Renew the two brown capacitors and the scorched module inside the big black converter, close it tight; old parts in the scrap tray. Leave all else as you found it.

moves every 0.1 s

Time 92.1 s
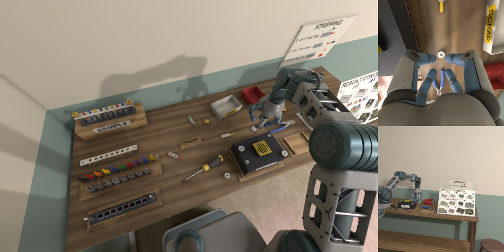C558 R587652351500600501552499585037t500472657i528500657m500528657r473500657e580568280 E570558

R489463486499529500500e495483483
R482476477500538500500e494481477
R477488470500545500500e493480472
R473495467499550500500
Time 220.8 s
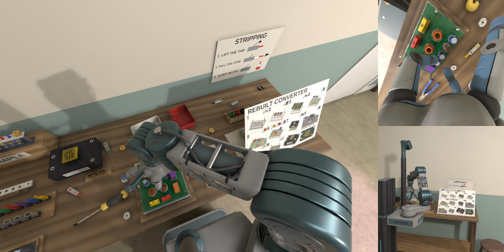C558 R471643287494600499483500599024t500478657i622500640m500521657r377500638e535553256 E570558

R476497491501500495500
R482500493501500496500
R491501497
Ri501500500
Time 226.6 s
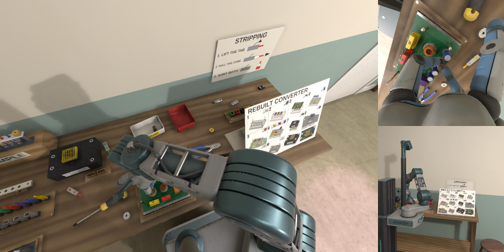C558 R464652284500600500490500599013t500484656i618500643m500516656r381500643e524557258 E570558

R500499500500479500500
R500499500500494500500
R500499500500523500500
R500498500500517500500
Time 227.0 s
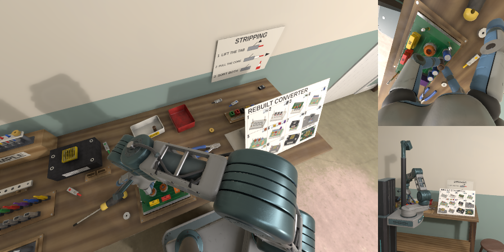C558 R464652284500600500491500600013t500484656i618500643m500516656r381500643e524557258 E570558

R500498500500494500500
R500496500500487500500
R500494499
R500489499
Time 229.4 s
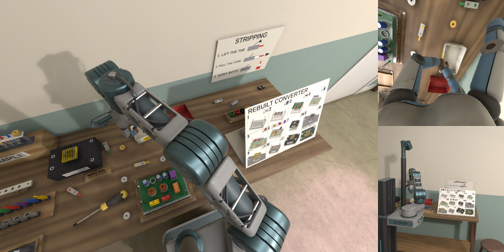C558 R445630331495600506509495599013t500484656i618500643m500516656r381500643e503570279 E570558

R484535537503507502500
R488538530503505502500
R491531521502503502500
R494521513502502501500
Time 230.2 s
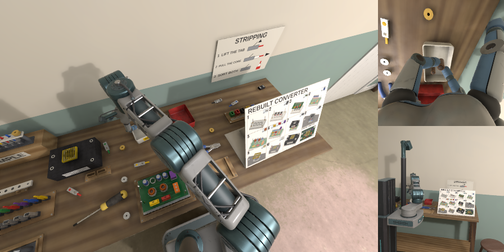C558 R439647345493599510518492598013t500484656i618500643m500516656r381500643e494582287 E570558

hold
R499503501
R499508503
R498515504
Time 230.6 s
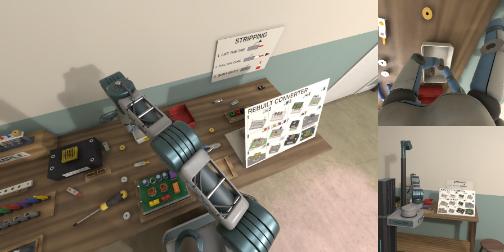C558 R439649346493599510518492598013t500484656i618500643m500516656r381500643e493583287 E570558

R499521505e499514506
R499525504
R500526503
R499523500500500501500
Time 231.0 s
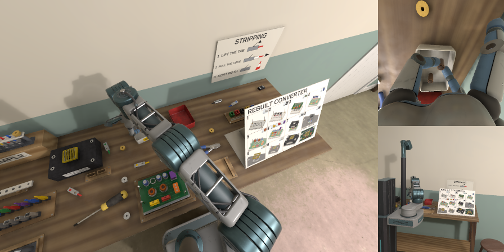C558 R438659347493599510518492598013t500484656i618500643m500516656r381500643e493589289 E570558

R500517500
R501511500
R500505500
R499501500
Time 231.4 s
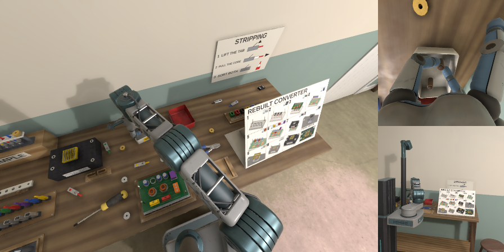C558 R439664348493599510518492598013t500484656i618500643m500516656r381500643e494591290 E570558

R500500500
hold
hold
Rt500504498i503500498m500493497r499500499
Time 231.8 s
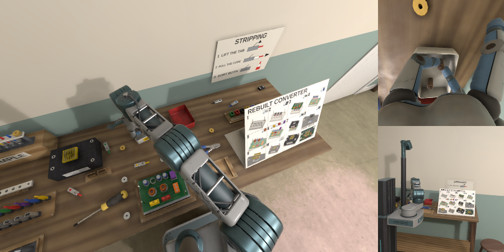C558 R438664348492599510518492598013t500484656i618500643m500516656r381500643e494591290 E570558

Rt500500501i499500500m500499500r501500500
Rt500498500i499500501m500502500r501500500
Rt500496500m500504500r500500501
Rt500496499m500504499
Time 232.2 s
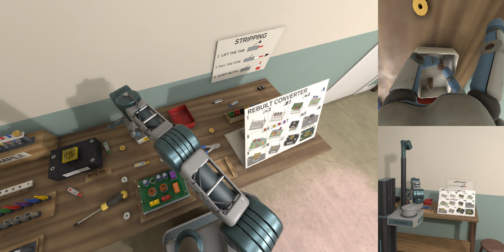C558 R438664347492599510518492598019t500481657i618500644m500519657r381500643e494591290 E570558

hold
Rt500497500i503500498m500503500r498500498
Rt500497501i505500496m500503501r496500497
Ri505500496r496500496
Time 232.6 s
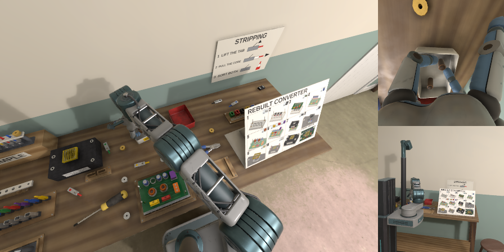C558 R438664347492599510518492598026t500477657i621500641m500522657r379500641e494591290 E570558

Ri504500497
Rr498500498
Rt500499500
Ri501500499r499500499
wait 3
R500498500
R500495500
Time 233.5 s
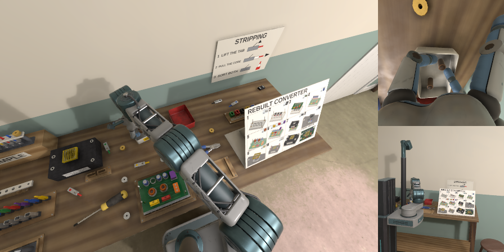C558 R438664347492599510518492598029t500476657i624500638m500523657r376500638e494591290 E570558

R500490499
R504483499500501500500
R510477499499503500500
R522473499499506500500
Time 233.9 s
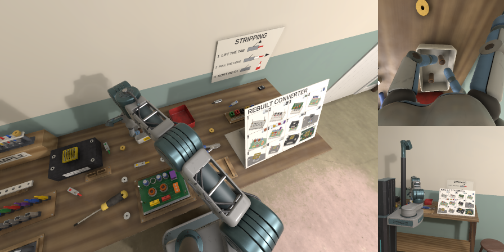C558 R440658347492599510520492598029t500476657i624500638m500523657r376500638e495588289 E570558

R533472499498509500500
R545471499497512500500
R552472498497514499500
R556473498497515499500
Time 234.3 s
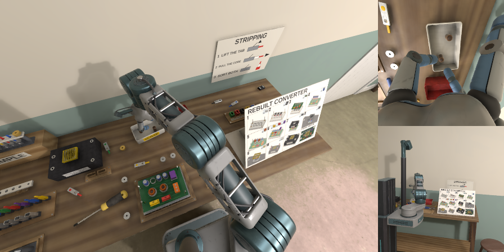C558 R457646347494599508535494593029t500476657i624500638m500523657r376500638e509577287 E570558

R557473497497515500500
R557474497497515500500
R557474498497516499500
R556473498496516499500
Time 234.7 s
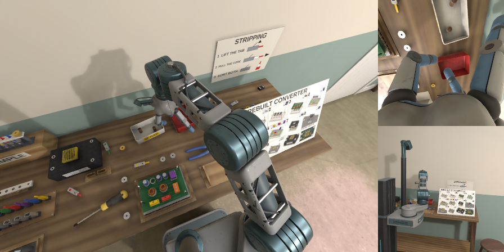C558 R480635346496600506555497584029t500476657i624500638m500523657r376500638e526566283 E570558

R556473498496515499500e536487492
R557473498497515499500e535488491
R557473497497516499500
R556473498497516499500
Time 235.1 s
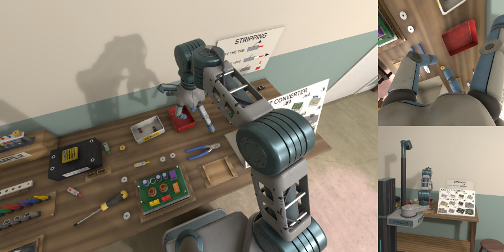C558 R504624345497600503572500569029t500476657i624500638m500523657r376500638e540560280 E570558

R556475498497515499500
R552476498498514499500
R546479498498512498500
R533484499498509498500
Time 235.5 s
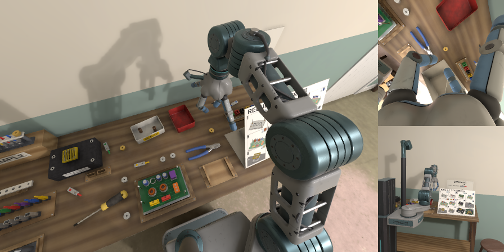C558 R525614344499600501584500554029t500476657i624500638m500523657r376500638e551556276 E570558

R521490500499506499500e504495498
R509495500e500496498
hold
R500498500
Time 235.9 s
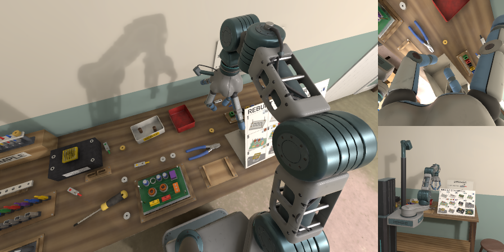C558 R531612344500600500587500549029t500476657i624500638m500523657r376500638e552554275 E570558

hold
hold
B502500499
B508500499
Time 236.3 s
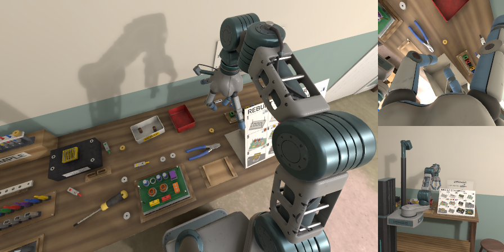C558 R531611344500600500587500549029t500476657i624500638m500523657r376500638e552555275 E570558

B516500500
B524500501
B532500501
B540500501
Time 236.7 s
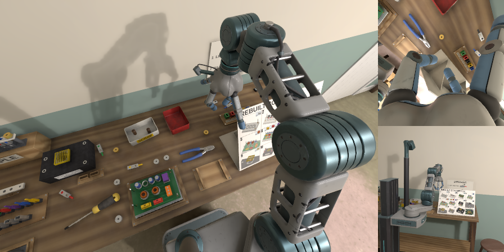C558 R531611344500600500587500549029t500476657i624500638m500523657r376500638e552555275 E570558

B547500501
B553500501
B558500501
B563500502
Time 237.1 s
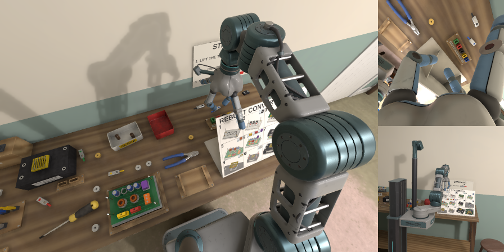C558 R531611344500600500587500549029t500476657i624500638m500523657r376500638e555555276 E570558

B566500502
B569500502
B570500502
R500500500 B570500503
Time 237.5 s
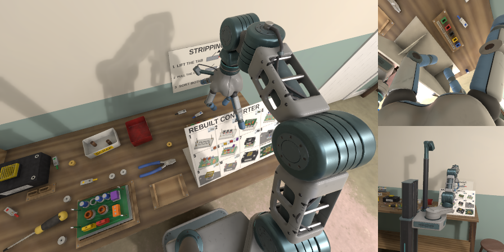C558 R531611344500600500587500549029t500476657i624500638m500523657r376500638e552555275 E570558

B569500503
B568500502
B565500502
B561500502
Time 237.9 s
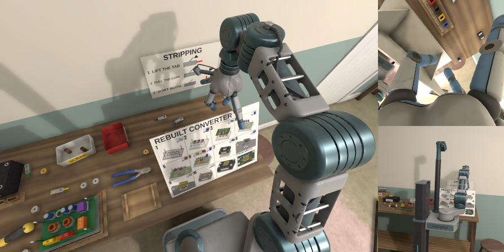C558 R530611344500600500587500549029t500476657i624500638m500523657r376500638e551555275 E570558

B556500502
B550500502
B544500501
B537500501
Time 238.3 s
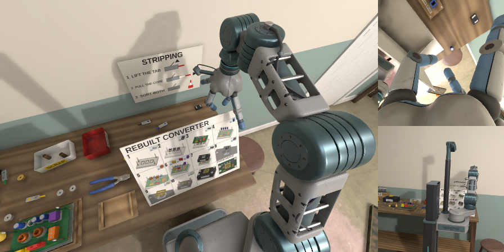C558 R531611344500600500587500549029t500476657i624500638m500523657r376500638e552555275 E570558

B530500501
B522500501
B513500500
hold
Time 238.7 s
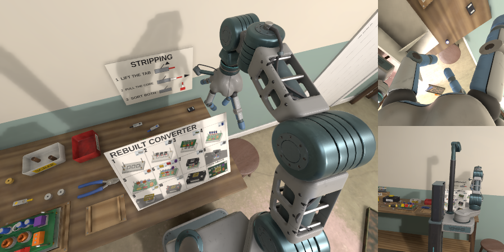C558 R530611344500600500587500549029t500476657i624500638m500523657r376500638e551555275 E570558

hold
hold
hold
hold
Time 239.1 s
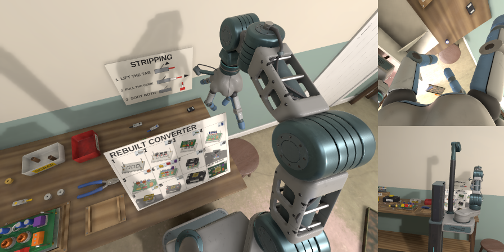C558 R531611344500600500587500549029t500476657i624500638m500523657r376500638e552555275 E570558

hold
R500500501
R501502505
R501506511
R500515517
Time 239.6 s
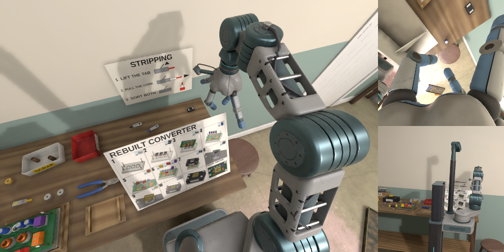C558 R531612346500600500587500549029t500476657i624500638m500523657r376500638e551556277 E570558

R501524521499500500500e493514519
R501534520498500499500e490515520
R500543516498500498500
R500550509498500498500
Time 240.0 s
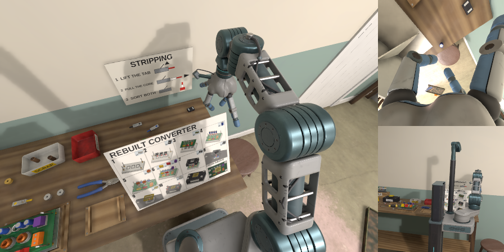C558 R531626354501600497587501549029t500476657i624500638m500523657r376500638e548562285 E570558

R500554502498500498500
R500551500498500498500
R500543499498500498500
R500531500
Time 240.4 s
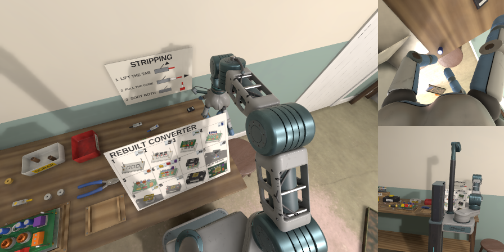C558 R531647354504600493587500549029t500476657i624500638m500523657r376500638e546567290 E570558

R500520500499500500500
R500509500
R500503500500500500500
hold
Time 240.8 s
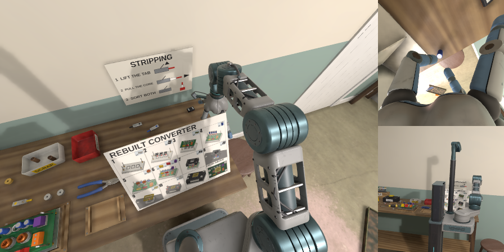C558 R531652354504600492587500549029t500476657i624500638m500523657r376500638e546569292 E570558

R500499499
hold
hold
hold
R500503499
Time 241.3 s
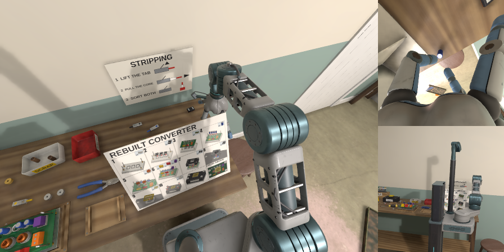C558 R531652354504600492587500549029t500476657i624500638m500523657r376500638e546569292 E570558

R500507498
R499513497
R499517497
R499519496
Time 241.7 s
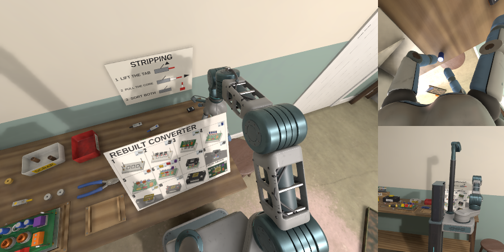C558 R531658353504600492587500549029t500476657i624500638m500523657r376500638e546570292 E570558

R499519497
R499517498
R500514499
R500509500
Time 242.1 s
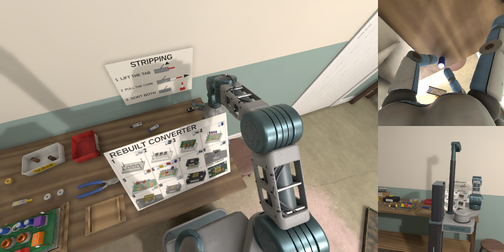C558 R530664352504600492587500549029t500476657i624500638m500523657r376500638e546572293 E570558

R500506500
hold
hold
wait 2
Rt500504500m500496500
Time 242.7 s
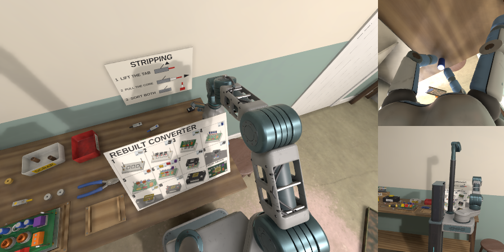C558 R530666352504600492587500549029t500476657i624500638m500523657r376500638e545572293 E570558

hold
Rt500504500
Rt500504500m500496500
Rt500504500m500496500
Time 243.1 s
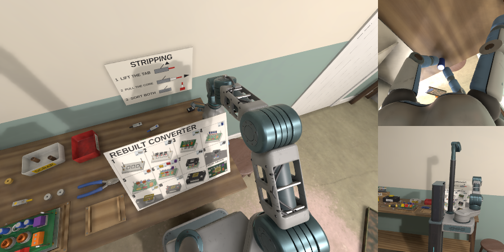C558 R530666352504600492587500549021t500480657i624500638m500520657r376500638e545572293 E570558

Rt500501500m500499500
Rt500504498i499500501m500494497r501500501
Rt500508496i496500504m500487494r504500504
Rt500511494i493500506m500483491r507500506
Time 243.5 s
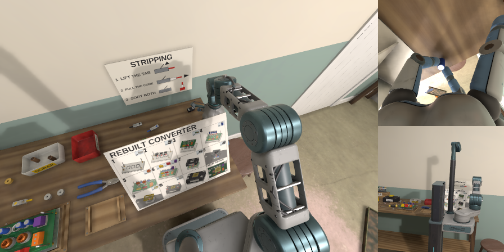C558 R530665352504600492587500549014t500483657i623500639m500516656r377500639e545572293 E570558

Ri493500506r507500506
Rt500510495i493500506r507500506
Ri493500505r507500505
Ri493500505r507500505
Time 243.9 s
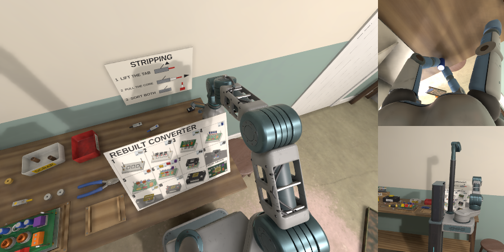C558 R530666352504600492587500549013t500484656i614500646m500515656r386500646e545572293 E570558

hold
Rt500509496i503500498r497500498
Ri503500498r497500498
hold
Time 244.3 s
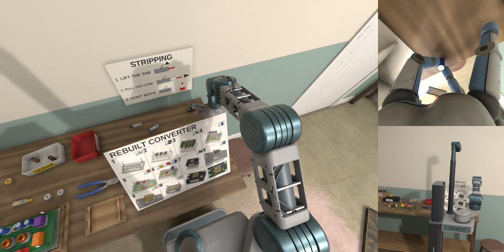C558 R530666352504600492587500549013t500484656i613500647m500515656r387500647e545572293 E570558

Ri503500498r497500498
hold
hold
Ri503500498r497500498
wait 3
R501495500
R501489500
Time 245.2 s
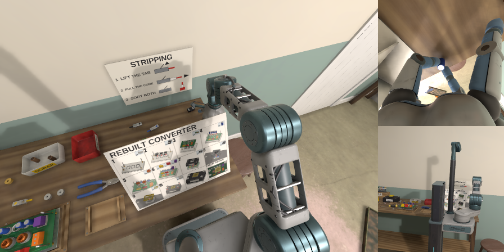C558 R530665352504600492587500549013t500484656i617500644m500515656r383500644e546572293 E570558

R500480500
R500476500
R500478500
R500485499
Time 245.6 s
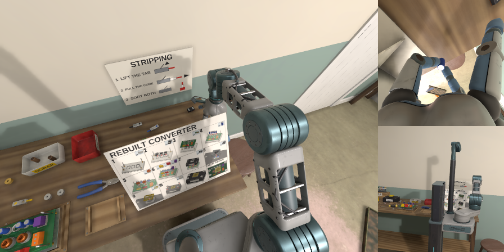C558 R531656353504600493587500549013t500484656i617500644m500515656r383500644e546569291 E570558

R499492500
hold
R500500500
hold
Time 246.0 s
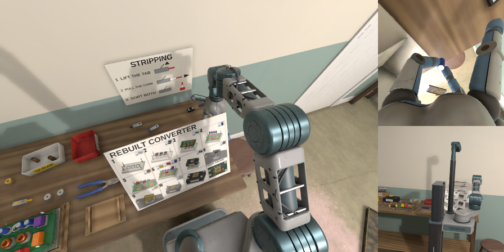C558 R530654353504600492587500549013t500484656i617500644m500515656r383500644e546568291 E570558

hold
R495498499500498500500
R488496497500494500500
R476493494500488501500
R465492492501483502500
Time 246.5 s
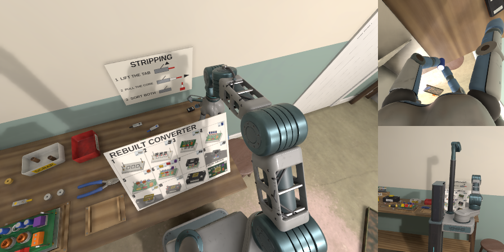C558 R525653351504600493583501556013t500484656i617500644m500515656r383500644e543568290 E570558

R454491490501478502500
R446491488501474503500
R442491487500472503500
R443490487501472502500
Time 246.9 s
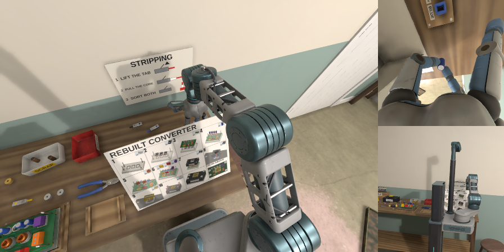C558 R504649347503600495558503582013t500484656i617500644m500515656r383500644e534567287 E570558

R443490487501472502500
R442491487501472502500
R443491488501472502500
R443491488501472502500
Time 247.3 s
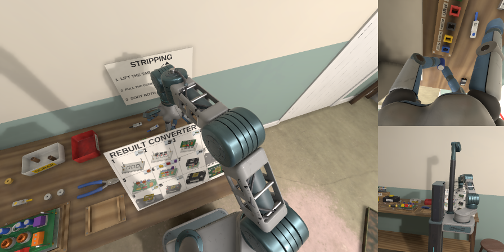C558 R480645342502600498520502598013t500484656i617500644m500515656r383500644e521568286 E570558

R448491488501475502500
R455493490502478501500
R467495493501484501500
R478497495501490501500
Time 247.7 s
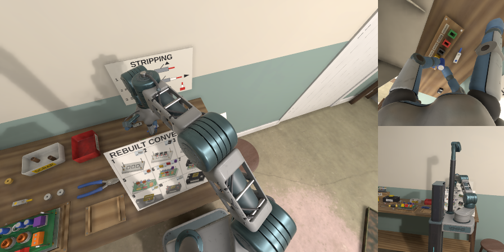C558 R461642338501600499488501599013t500484656i617500644m500515656r383500644e510571285 E570558

R490498498501495501500
hold
R500499500500500500500
hold
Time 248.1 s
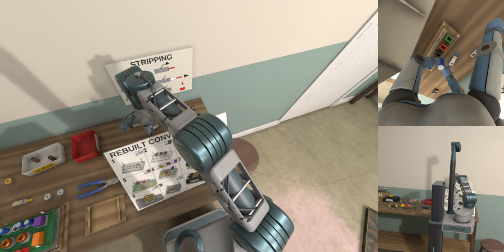C558 R459642337500600500484500599013t500484656i617500644m500515656r383500644e508572284 E570558

hold
B498500500
B493500500
B485500500
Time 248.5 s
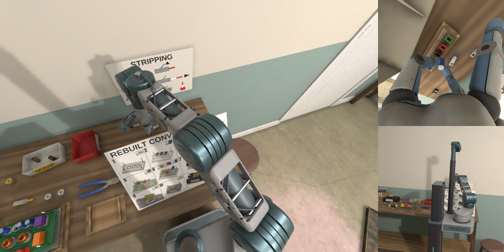C558 R459642337500600500484500599013t500484656i617500644m500515656r383500644e507572284 E570558

B477500499
B469500499
B462500498
B456500498
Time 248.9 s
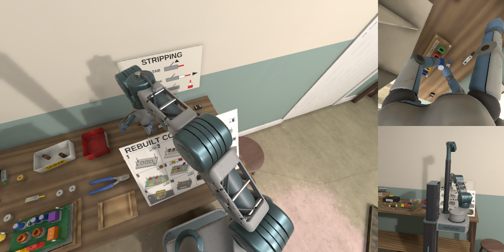C558 R459642337500600500484500599013t500484656i617500644m500515656r383500644e508572284 E570558

B450500498
B444500498
B439500498
B435500497
